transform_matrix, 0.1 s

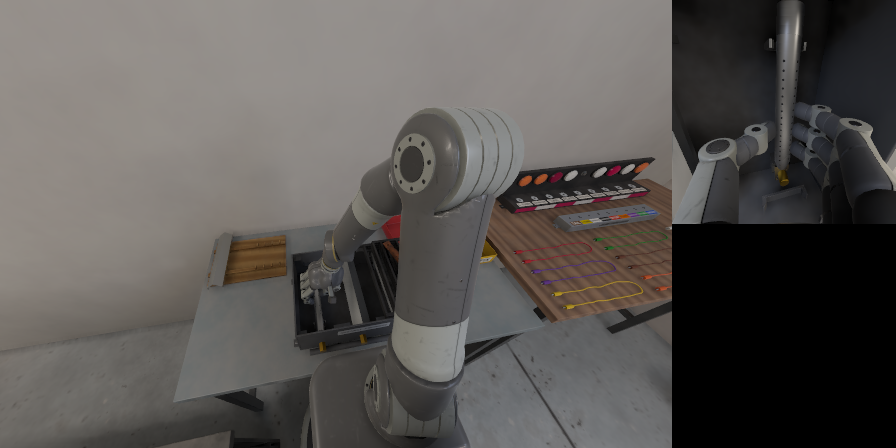R 404 142 51, 6 28 -96, 1 96 28, 18, tips 0 -21 176, 30 20 178, 0 20 178, -30 20 178. Base. Camera 19 143 788, 68 -12 -72, -18 -98 0
matrix: -0.998 0.007 0.058 0.404 0.022 0.960 0.277 0.142 -0.054 0.278 -0.959 0.051; gripper: 0.018; thumb: 0.000 -0.021 0.176; index: 0.030 0.020 0.178; middle: 0.000 0.020 0.178; ring: -0.030 0.020 0.178
base: 0.000 0.000 0.000

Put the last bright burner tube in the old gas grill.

matrix: -0.998 0.006 0.058 0.405 0.022 0.961 0.277 0.142 -0.054 0.278 -0.959 0.049; gripper: 0.003; thumb: 0.000 0.008 0.162; index: 0.030 0.002 0.171; middle: 0.000 0.003 0.171; ring: -0.030 0.006 0.173
